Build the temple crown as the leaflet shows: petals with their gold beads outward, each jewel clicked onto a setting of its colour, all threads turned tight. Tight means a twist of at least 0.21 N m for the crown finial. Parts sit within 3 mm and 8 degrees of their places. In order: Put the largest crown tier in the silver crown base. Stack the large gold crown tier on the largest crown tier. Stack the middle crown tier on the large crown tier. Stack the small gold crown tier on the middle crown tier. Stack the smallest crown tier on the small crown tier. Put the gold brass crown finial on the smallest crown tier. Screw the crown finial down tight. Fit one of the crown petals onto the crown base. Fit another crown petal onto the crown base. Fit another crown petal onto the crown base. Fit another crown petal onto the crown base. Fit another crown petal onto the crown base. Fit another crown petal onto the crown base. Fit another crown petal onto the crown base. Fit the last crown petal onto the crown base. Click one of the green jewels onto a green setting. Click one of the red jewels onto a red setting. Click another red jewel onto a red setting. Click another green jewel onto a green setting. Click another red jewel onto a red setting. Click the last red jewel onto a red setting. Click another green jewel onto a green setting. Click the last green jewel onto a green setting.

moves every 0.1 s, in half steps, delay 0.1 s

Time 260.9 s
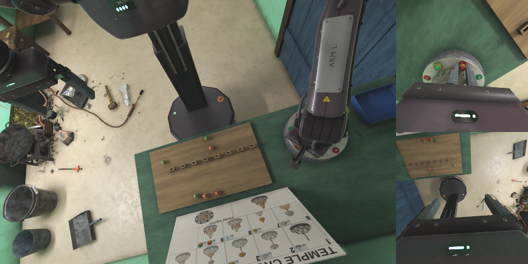C569 R410584298500600500403500476110e344511333 L556681293510599511424500565016e552568345

L497506504
hold
hold
L497498504
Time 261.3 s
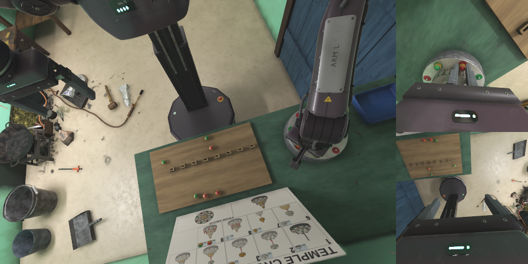C569 R410583298500600500403500476110e344511333 L556681292509599511424500565016e552568345

L497494504
L499490503
L499488503
hold
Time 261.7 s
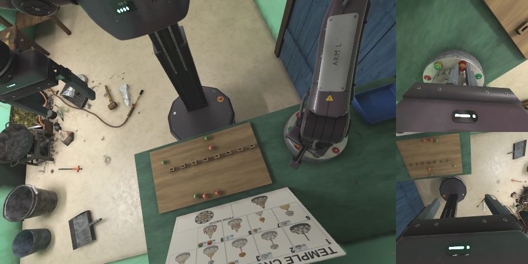C569 R411583298500600500403500476110e344511334 L556680293509599511424500565016e553567346

hold
hold
hold
hold
hold
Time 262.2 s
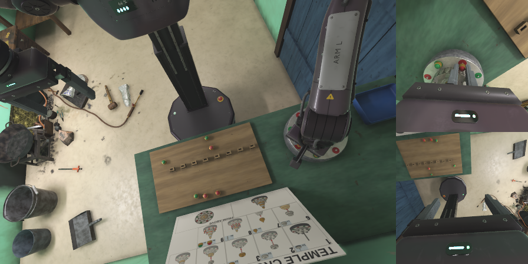C569 R410583298500600500403500476110e344511334 L556679293509599511424500565016e553567346

hold
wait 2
L498504501
L496510500
L496514500
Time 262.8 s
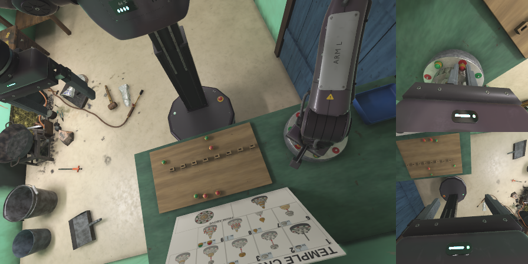C569 R410583298500600500403500476110e344511334 L556680292509599511424500565016e553568345

L496514502
L499514503
L499514503
hold
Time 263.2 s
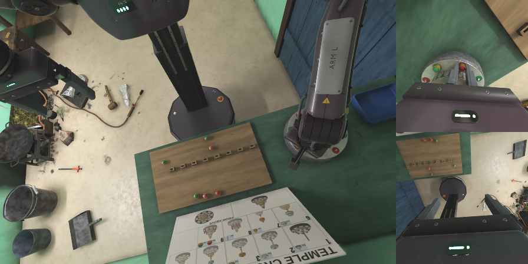C569 R410583299500600500403500476110e344511333 L555682292509599511424500565016e552569345

L499514503
L499508503
L499504503
L499498503
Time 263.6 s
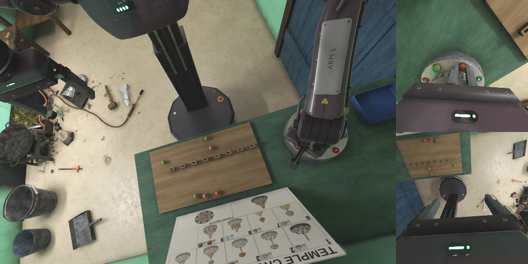C569 R410584298500600500403500476110e344511333 L555682292510599511424500565016e552569345

L499494503
L499492503
hold
hold
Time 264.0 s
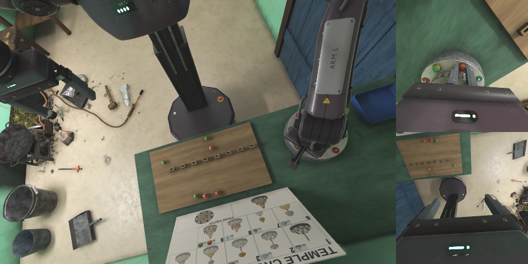C569 R411584298500600500403500476110e344511334 L555682292509599511424500565016e552569345

L498492501500500500510
L498492501500500500508
hold
hold
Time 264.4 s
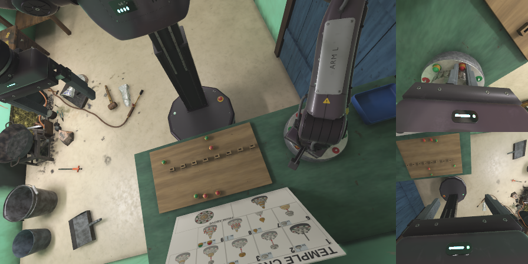C569 R411583298500600500403500476110e343511334 L555682292509599511424500565018e552568345

hold
hold
L496490502
L492470497498500501500
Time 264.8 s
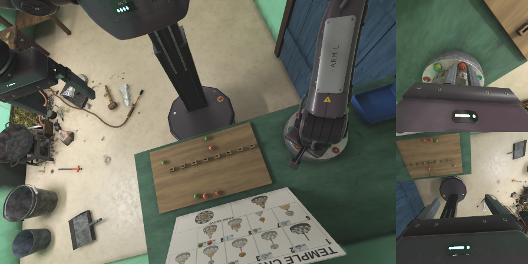C569 R410583298500600500403500476110e344511334 L555681292509599511424500565024e552568345

L476454488496500502500
L452452475496500504500
L428460465494502505500
L411474457493504508500
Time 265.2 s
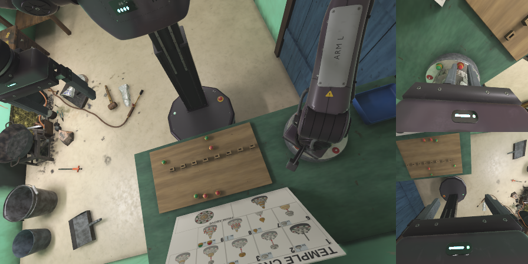C569 R411583298500600500403500476110e344511334 L548672288507599508424500565024e552563345

L403486455491504509500
L402492453489502510500e468504467
L401496456488502511506e468504472
L401500456486504512500
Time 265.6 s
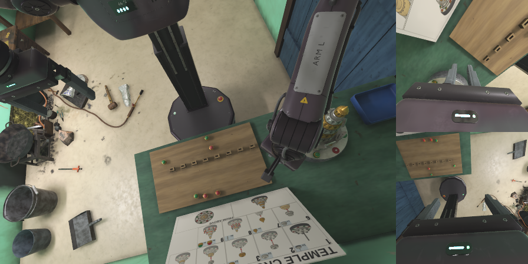C569 R410584298500600500403500476110e344511334 L527670277500600500426500567024e546564339

L401504456485504514500
L401504456485504514500
L401508456485504514500
L401512456487504513500
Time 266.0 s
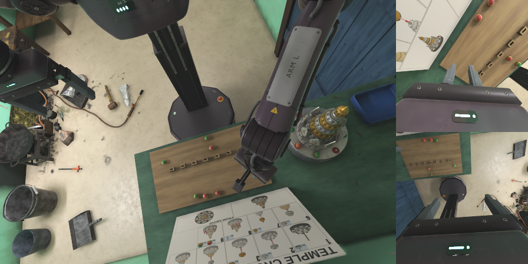C569 R410583298500600500403500476110e343511333 L505671267490599490428500569030e540568334

L402514458486504512500
L404518457488504511500
L407524458489502510500
L410530460491502509500
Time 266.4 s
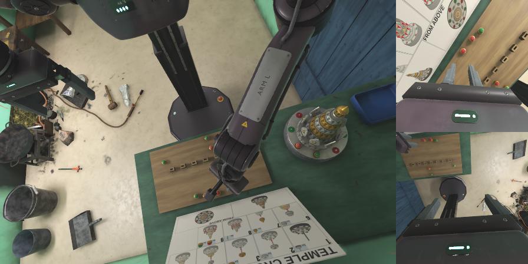C569 R410583298500600500403500476110e343511333 L484675257481596482430500571030e528574328

L427536467491502509500
L452538477492502506500
L478534487
L494524496
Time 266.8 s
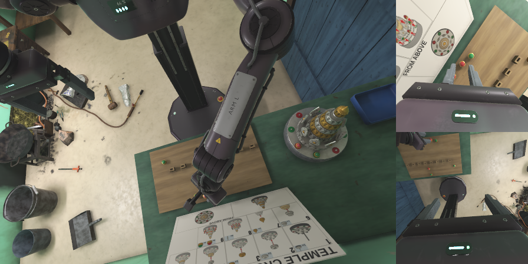C569 R410584298500600500403500476110e343511333 L470683250476594477431500572030e516582325

L501514502498500501500
hold
hold
hold
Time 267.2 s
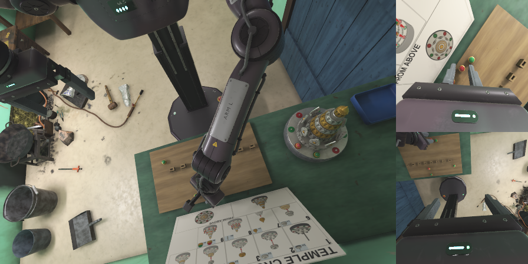C569 R410583298500600500403500476110e343511333 L469686249475594476431500572030e515583325

hold
L503508505
L504518507
L503520505
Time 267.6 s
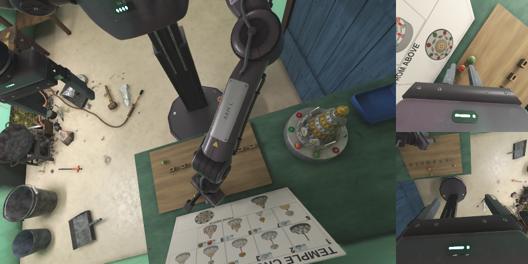C569 R410584298500600500403500476110e343511333 L470688249476594476431500572030e514584326

L502516504
hold
hold
L502498504500500500470
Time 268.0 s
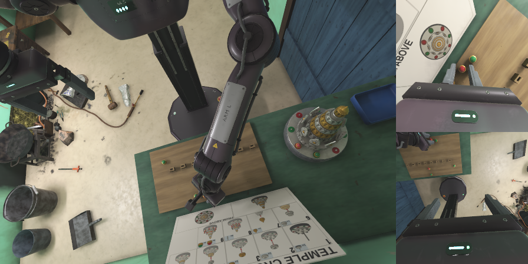C569 R410584298500600500403500476110e343511333 L470690249475594476431500572030e513586326

hold
hold
hold
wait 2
L502496504
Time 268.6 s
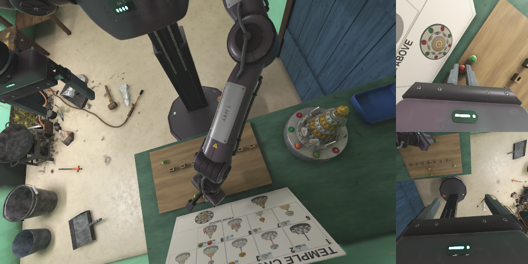C569 R410584298500600500403500476110e343511333 L470690249475594476431500572017e513586326

L506482508
L513464516
L530452532
L547446548501502502500
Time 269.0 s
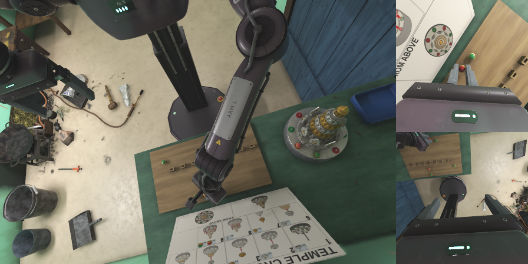C569 R410584298500600500403500476110e343511333 L473684253476594476431500572017e522581327

L560444561501504502500
L565446566
L567450569500502500500
L567454569500504500500
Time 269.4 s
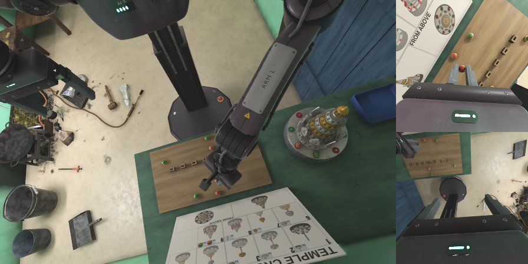C569 R410583298500600500403500476110e343511333 L486673266475594476432500573017e543572337

L569458570
L571460569e565464566
L573462569502504499500
L575464568
